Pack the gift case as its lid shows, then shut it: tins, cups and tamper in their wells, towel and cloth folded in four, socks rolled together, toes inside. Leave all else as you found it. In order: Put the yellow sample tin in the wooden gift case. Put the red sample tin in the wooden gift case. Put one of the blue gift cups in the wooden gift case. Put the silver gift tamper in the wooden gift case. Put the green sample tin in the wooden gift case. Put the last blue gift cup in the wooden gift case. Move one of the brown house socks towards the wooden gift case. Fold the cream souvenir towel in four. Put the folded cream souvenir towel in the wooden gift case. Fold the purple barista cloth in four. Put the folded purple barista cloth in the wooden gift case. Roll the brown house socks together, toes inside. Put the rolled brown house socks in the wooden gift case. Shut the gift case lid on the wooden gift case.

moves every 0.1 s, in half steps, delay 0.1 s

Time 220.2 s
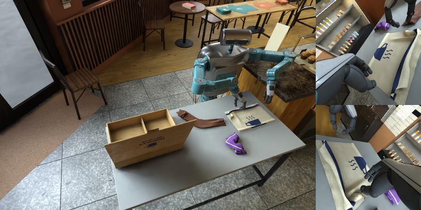C544 R657765512500600500572500430022t516529624i521566625m504566625e569706504 L714765528500600501514499599022t515471624i521435625m504433625e772712602

R565504525500468500500e552502494 L518508465498536501500
R565502525500468500500t500496501i500502501m500501501e552502496 L517508467498536501500
R565502525500468500500e553502498 L517510467500534500500i500499500
R565504525501468497500e552502500 L518510465500534500500
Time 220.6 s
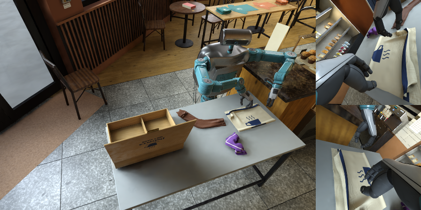C544 R671765518499600500586501449024t515528624i521566625m504567625e581706503 L718767521500600500539500592024t515472624i521434626m504434626e772713601

R566504523501470497500 L518508465500536500500
R564504524500470500500 L518508465499536498500
R565504525500468500500 L518508465497536499500
R565504525499468498500 L517510467498536501500
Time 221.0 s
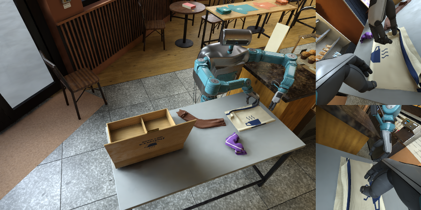C544 R683766522499600500595501467024t515527624i521566626m504566626e593706503 L721769514500600501559500581024t515473624i521434626m504434626e770714595

R564506524499470498500 L515510468500534500500
R560514519500470500500 L510516472500532500500
R554526517502470499500e549516514 L506522478500532500500
R551534514501472497500 L505528485499530498500
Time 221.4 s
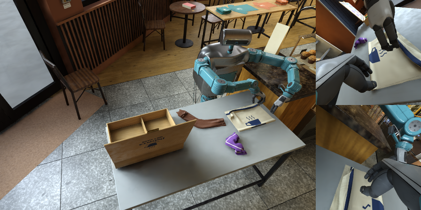C544 R698769528499600500600501493024t515527624i521566626m504566626e605709505 L724772507499600501579500562024t515473624i521434626m504434626e767717587

R548538513499472498500 L504530488499528498500
R548542513500472500500 L504532488500528500500
R548542511500474500500e546550522 L501530487500528500500
R541538509499478498500e535558522 L502528488499524498500
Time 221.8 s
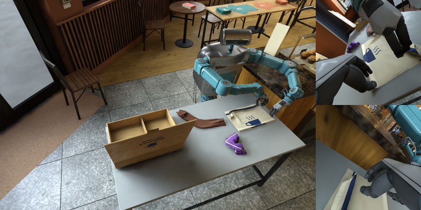C544 R709777530499600501599500514024t515527624i521566626m504566626e615715509 L725778504499600500590500543024t515473624i521434626m504434626e763721581

R529534508499482498500e526556522 L501528491499518498500
R517526504499490498500e515542515 L500524496
R507522501e506530508 L500522500500502500500
R499520498e499524503 L500526500
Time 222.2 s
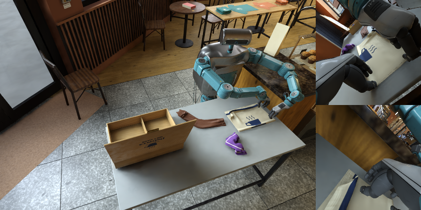C544 R715784532500600500597500524024t515527624i521566626m504566626e621726513 L725783502500600501594499533024t515473624i521434626m504434626e760724576

R501518497500500500500e499524503 L499530498
R501516497e500522504 L498534496
R500512496e500518504 L496534495
Re499510503 L496534495
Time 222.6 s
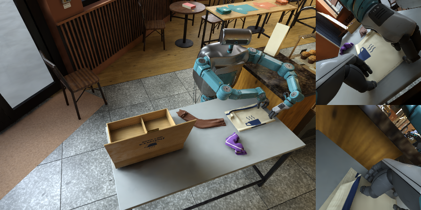C544 R715787532500600500597500525024t515527624i521566626m504566626e621731515 L726784503503600503594497534024t515473624i521434626m504434626e759724575

hold
hold
hold
L490508491
L482486488e505492502
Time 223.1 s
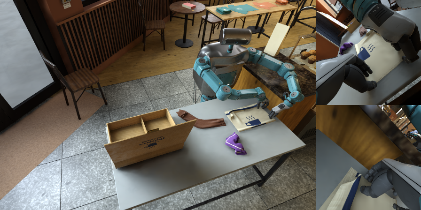C544 R714787532500600500597500524023t515528624i521566626m504566626e621732515 L726784503503600503594496534024t515473624i521434626m504434626e759724575

Rt499499501 L468470485
L461460484
Rm500501500 L473476487
hold
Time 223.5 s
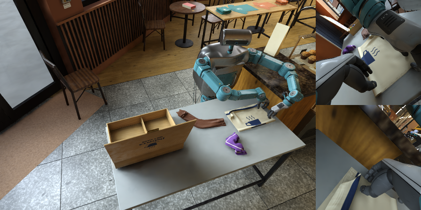C544 R714787532500600500597500524023t516528624i521566626m504566626e621732514 L720779500501600501594499533024t515473624i521434626m504434626e758722573

Rt498498500 L500500500
hold
hold
R499496498m500499500
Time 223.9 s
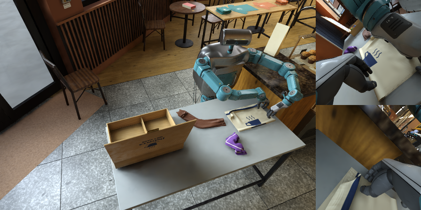C544 R714787532500600500597500524024t515528624i521566626m504567625e621732515 L719778499500600500594500533024t515473624i521434626m504434626e758722573

R499488498
R497476497
R493466494t501500500
R485464489
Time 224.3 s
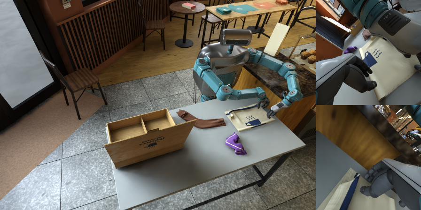C544 R714785531500600500597500524024t514527625i521566626m504566625e620731514 L719778499500600500594500533024t515473624i521434626m504434626e758722573

R473470483500502500500
R450480469500506500500
R428490456500510500500e426488468
R415498451501512502500
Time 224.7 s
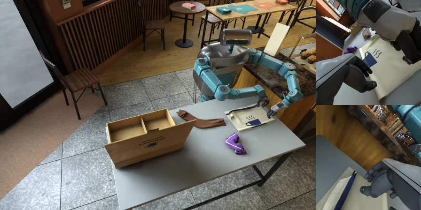C544 R708778527501600500597500522024t515527625i521566626m504566625e613728510 L719778499500600500594500533024t515473624i521434626m504434626e758722573

R412500450501512502500
R411500448500512500500
R411498448500512500500
R412498450501512502500e411492493
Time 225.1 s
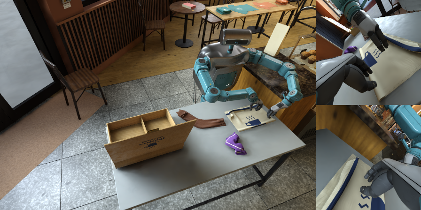C544 R692778518500600500599500515024t515527625i521566626m504566625e594727504 L719778499500600500594500533024t515473624i521434626m504434626e758721573

R412500450501510502500e413490499
R411500448501510502500e414492505
R414500449501512502500e416494511
R423504454500510500500e425496513
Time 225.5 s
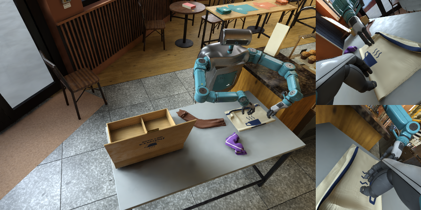C544 R670777505500600500600500505024t515527625i521566626m504566625e574726504 L719778499500600500594500533024t515473624i521434626m504434626e758721573

R432510461500508500500
R451520470
R467528479
R481530486
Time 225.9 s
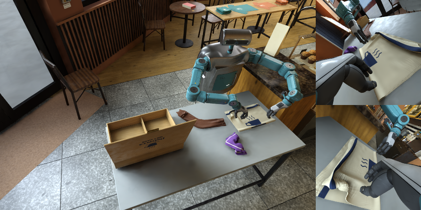C544 R656779497501600500600499499024t515527625i521566626m504566625e561726507 L719778499500600500594500533024t515473624i521434626m504434626e758722573

R491526493
R497522497
R499520498
R500516500
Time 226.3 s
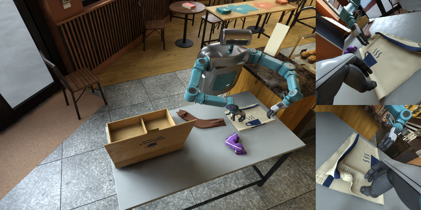C544 R653784495500600500600500499024t515527625i521566626m504566625e559728508 L719778499500600500594500533024t515473624i521434626m504434626e758722573

R500510500
hold
R500504500t500501500
hold
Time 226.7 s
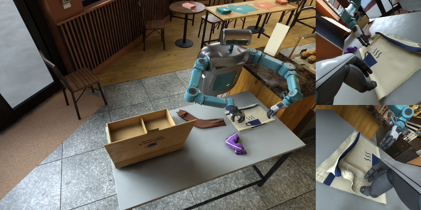C544 R653787495500600500600500499024t515527625i521566626m504566625e559729509 L719778499500600500594500533024t515473624i521434626m504434626e758722573

hold
R498504501
R494504500
R487504501
R481504501
R478504500t500498500
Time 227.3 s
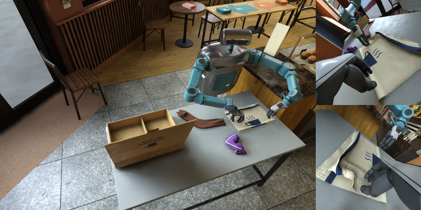C544 R651787495500600500600500499022t515529624i521566626m504566625e558729509 L719778499500600500594500533024t515473624i521434626m504434626e758722573

R478504500
R478502500t500497500
R478502498t500496501
R480502498
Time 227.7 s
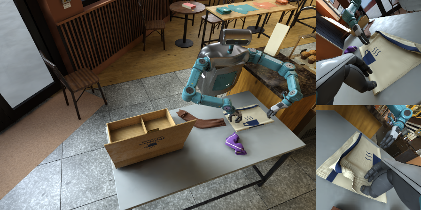C544 R647787495500600500600500499022t515529624i521566626m504566625e554729510 L719778499500600500594500533024t515473624i521434626m504434626e758722573

R480502499
R485504500
R489504500
Rt499496501
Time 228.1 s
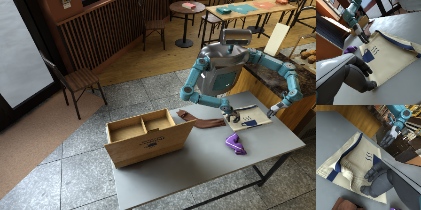C544 R643787494500600500600500499023t515528624i521566626m504566625e551729512 L719778499500600500594500533024t515473624i521434626m504434626e758722573

hold
hold
R498498501
R498492501t500496500
R500480500
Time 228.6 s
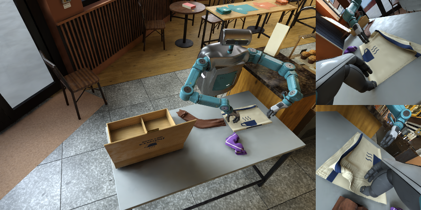C544 R643787495500600500600500499025t515526625i521566626m504566625e551728512 L719778499500600500594500533024t515473624i521434626m504434626e758722573

R504470500t500501500e500480496
R509470505t500502500
R519474509t500503500
R540482524500496500500
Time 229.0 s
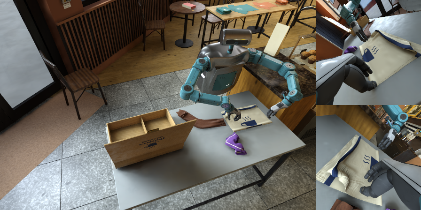C544 R644782495500600500600500499025t515526625i521566626m504566625e551725511 L719778499500600500594500533024t515473624i521434626m504434626e758722573

R564488539500492500500
R576494549500490500500
R581496551500492500500
R581496551500492500500
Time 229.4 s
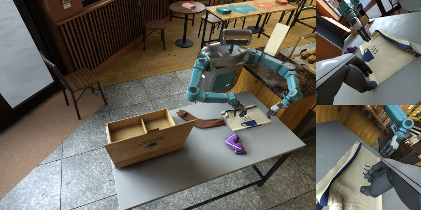C544 R658779504500600500600500505024t515527625i521566626m504566625e560726507 L719778499500600500594500533024t515473624i521434626m504434626e758722573

R581496551500490500500e580500484
R581496551500490500500e582498490
R581496551500492500500e584500494
R580496552501492497500e584502500
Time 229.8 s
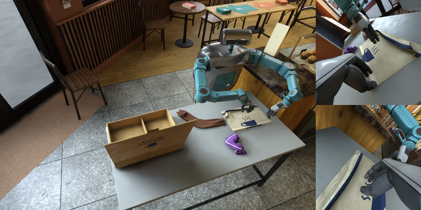C544 R675778515499600500599501511024t515527625i521566626m504566625e578726504 L719778499500600500594500533024t515473624i521434626m504434626e758721573

R581498551499490498500
R578496548499490498500
R573498546500490500500
R562502535500490500500
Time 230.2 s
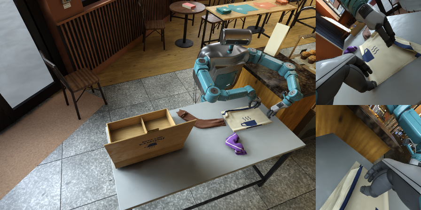C544 R691777524500600500598500517024t515527625i521566626m504566625e597727505 L719778499500600500594500533024t515473624i521434626m504434626e758721573

R547508526500492500500
R530508516499494498500
R519506509499494498500
R510502503
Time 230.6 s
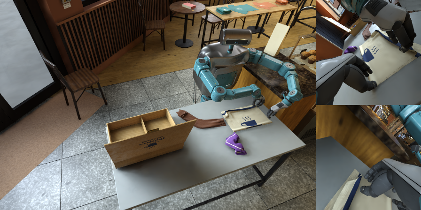C544 R701778530500600500597500523024t515527625i521566626m504566625e608728508 L719778499500600500594500533024t515473624i521434626m504434626e758721573

hold
hold
hold
R506504498 L499504498
R510508494 L498508496500496500500
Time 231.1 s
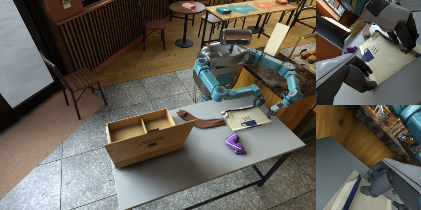C544 R703779530500600500597500525024t515527625i521566626m504566625e609728508 L719778499500600500594500533024t515473624i521434626m504434626e758721573

R520512490 L498514494500494500500
R525516487 L496520495500492500500
R525518487 L496522495500492500500
R520518490 L498520496500494500500
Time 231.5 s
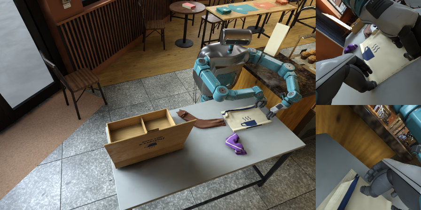C544 R706781529500600500597500525024t515527625i521566626m504566625e613730510 L718781498500600500593500537024t515473624i521434626m504434626e758723572

R510516494 L499520498
R503516497 L500518500
R502516499 L500516500
R500516500 L500516500
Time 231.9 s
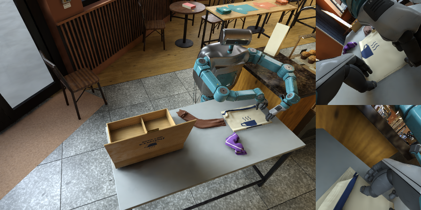C544 R709785527500600500597500525024t515527625i521566626m504566625e615732512 L718785498500600500592500540024t515473624i521434626m504434626e757725572

R500514500 L500514500
R500508500 L500508500
R500504500 L500504500
hold
R500504500 L500504500
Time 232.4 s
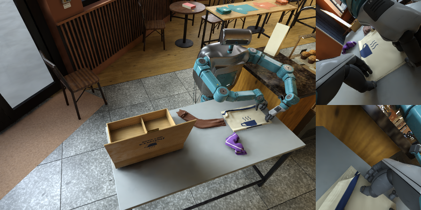C544 R709787527500600500597500525024t515527625i521566626m504566625e615733512 L718787498500600500592500539024t515473624i521434625m504434625e757726572

Re499496498
Lm499499500
hold
Rt500503500i500497500m500497500 Lt500497500i500502500m500502500
Rt500506500i500494500m500495500 Lt500494500i500505500m500504500
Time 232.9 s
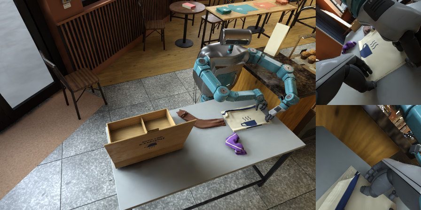C544 R709787527500600500597500525024t515527625i521566626m504566625e615732512 L718787498500600500592500539024t515473625i521435625m504434625e757726572

Rm500495500 Lm500504500
Rt500506500i500494500m500495500 Lt500495500i500505500m500505500
Rt500507500i500494500m500495500 Lt500495500i500505500m500505500
Ri500494500m500494500 Lt500495500i500505500m500505500
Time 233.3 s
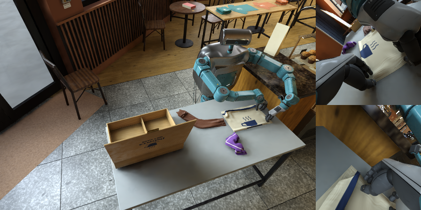C544 R709787527500600499597500525014t515531625i521560626m504561626e615732512 L718787498500600500592500539014t516468625i521439625m504438625e757726572

Ri500493499m500494499 Lt500494500i500506500m500505500
Rt501502499i500493499m500493499 Lt500493499i500507499m500505500
Ri500493499m500493499 Lt500492499i500503499m500505500
Ri500494499m500493499 Lt500492499m500505500
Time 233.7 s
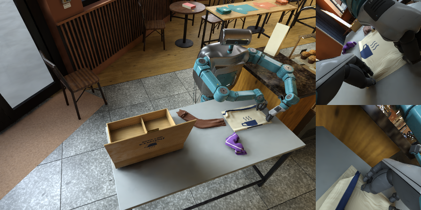C544 R709787527500600499597500525007t514533626i521554626m504556626e615732512 L718787498500600500592500539007t515465625i521442627m504444625e757726572

Ri500494499m500493499 Lt500497499m500505500
Rt501509498m500497498 Lm500505500
Rt501518495i499491496m501495497 Lt501492498i500505499m500501499
Rt503525491i498488494m501492495 Lt502482494i499510496m501503497
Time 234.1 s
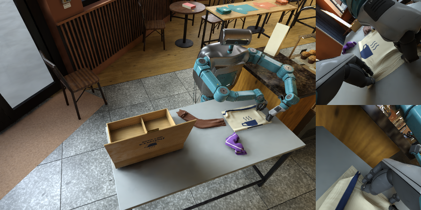C544 R709787527500600499597500525001t515533625i521547625m504551626e615732512 L718787498500600500592500539003t515463625i521442626m504450626e757726572

Rt503525490i498488494m501490495 Lt503474490i499515494m501506496
Lt503473489i499516493m501508496
Rt505522491 Lt503475489
hold
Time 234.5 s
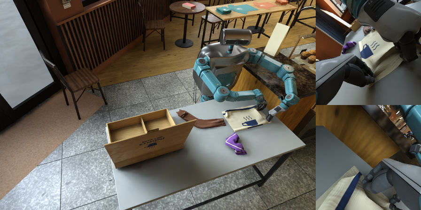C544 R709787527500600499597500525000t512541623i521545624m504547624e615733512 L718787498500600500592500539000t515459625i522446625m504448625e757726572

Lm500504498
hold
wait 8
Rt505517493i498489495m500496498 Lt502479491i498511496m500499500
Rt504505498i500501500m500505500 Lt501493496i498501499m500491502
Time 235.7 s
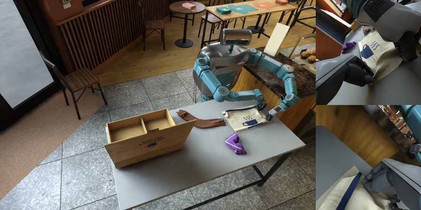C544 R709787527500600500597500525000t512542623i521546624m504547624e615733512 L718787498500600500592500539000t516458624i523446624m505455622e757726572

Rt503490501i500516502m500509500 Lt500509500i499491501m499483503
Rt502484502i498521502m500514501 Lt500514500i499487501m500486502
Rt503483502i499522500m500515501 Lt500516500i499487501m500482502
Rt501488501i498519499m500512501 Lt500509500i499489501m500487501
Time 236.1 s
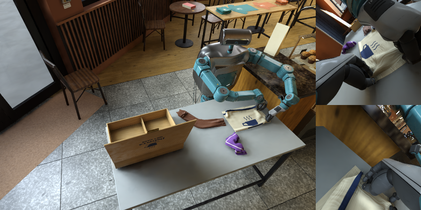C544 R709787527500600500597500525010t515533624i521556625m504559625e615733512 L718787498500600500592500539013t515467624i521438625m504440624e757726572

Rt501491500i498515499 Lt500503500
Rm500502500 Li500494501
Rt500501500i500506501
Rt500512499i501496501m500497500 Lm500499501
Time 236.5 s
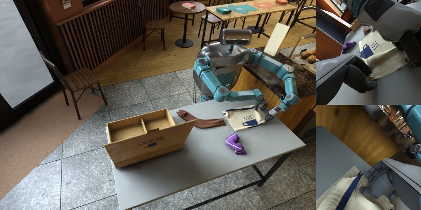C544 R709787527500600500597500525030t516525624i519574624m504567625e615733512 L718787498500600500592500539027t515473624i520431625m504430625e757726572

Rt501521495i501488499m500495498 Li501498500m500500501
Rt502525492i501484497m500493497 Li501499500m500501501
Li501500500m500501501
Rt500507498i500495499m500497499 Li500501501m499502501
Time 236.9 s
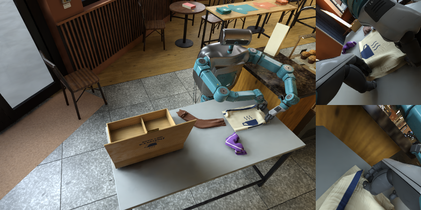C544 R709788527500600500597500525002t517545619i521563623m504562623e615733512 L718787498500600500592500539027t515473624i521430625m504431625e757726572

Rt499498502i500500501m500499501
Rt499495503i500502501m500500501 Li500502500
Rt499494503i500502501m500500501 Li500502500m500501500
Rt499494503i500502501 Li500502500
Rt499495502i500502501 Li500502500
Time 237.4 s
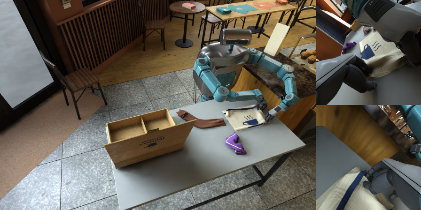C544 R709788527500600500597500525006t516542621i521565624m504561624e615733512 L718787498500600500592501539025t515473624i521432626m504433626e757726572

Rt499496502i500502501m500500501
Rt499496501
hold
Rt500497501 Lt500501500m501500499
R500498500t500495501m500502500 L503500501i500500499
R500490500t500491501i500501500m500505500 L500492500m501499500
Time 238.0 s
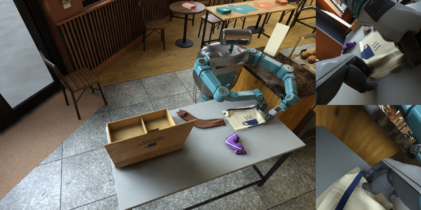C544 R709787527500600500597500525011t515538623i521567625m504561625e615733512 L718787498500600500592501539025t515473624i521433626m504434626e757726572

R499480498t500489501m500506500 L500480500
R497474499t500491500i500501500m500505500 L497470499m500499500
R498474501500504500500t500495500 L497468499500498500500
R497476503500508500500 L499470498500494500500e506478504
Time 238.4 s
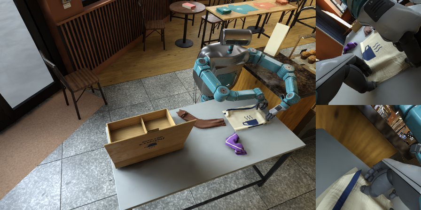C544 R709784527500600500597500525025t515527624i521568625m504567625e615731511 L718783498500600500592500539026t515474624i521433625m505433625e757725572

R495482509502518499500 L500474496500484500500
R491490515500526500500 L498478494500476500500
R490496517500532500500 L497482493500472500500
R490498517500536500500e496490495 L499482492500470500500
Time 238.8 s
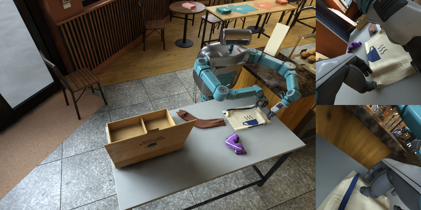C544 R708780529500600500599500513027t515526624i521568625m504568625e613728510 L717778497500600500587500549026t515474624i521433625m505433625e759721574

R488498518500538500500 L499482492500470500500
R489496520500536500500 L499482492500470500500
R491496519500536500500 L499480492498470501500
R491498519500536500500 L498482494500470500500
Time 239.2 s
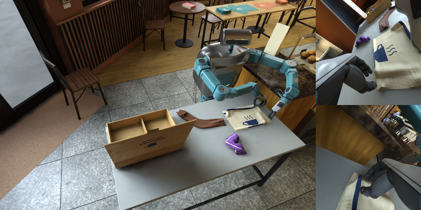C544 R705779533500600499599500486027t515526624i521568625m504568625e613728510 L717774495500600500574500567026t515474624i521433625m505433625e761717576

R492498516502536499500 L498486494500470500500e504474505
R494498511502534499500 L498490494500468500500e502474504
R498498505500534500500 L500496496500466500500e502480506
R502500504499532503500 L502502499500464500500
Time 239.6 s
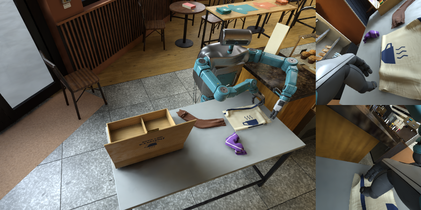C544 R703779536501600500592499460027t515526624i521568625m504568625e615729511 L717771494500600500557500582026t515474624i521433625m505433625e762712577

R503502501501530502500 L503506501500464500500
R502500499500530500500 L503504501501464502500
R502500499500530500500 L503504501501464502500
R504500498500530500500 L503504501500462500500
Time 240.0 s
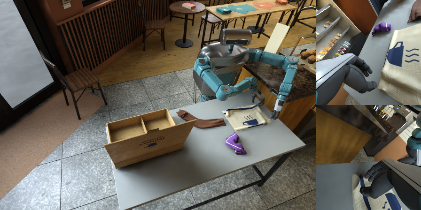C544 R704779536500600500580500440027t515526624i521568625m504568625e620731514 L717771494500600500533500594026t515474624i521433625m505433625e762710578

R503500497500532500500e525498513 L500506500500462500500
R502500499500530500500 L500506500500464500500e494494490
R502500499498530501500 L500504500500464500500
R502502499498530501500 L503504501500464500500
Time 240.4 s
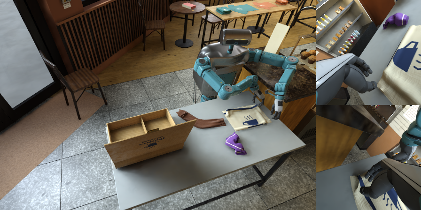C544 R704779536500600500564500423027t515526624i521568625m504568625e625731517 L717772494500600500507500600026t515474624i521433625m505433625e761709577

R504504498500530500500 L502510504500464500500
R507506495500528500500 L499518509500464500500
R509510490500526500500 L496530517500468500500
R511514489500522500500 L498538522500470500500
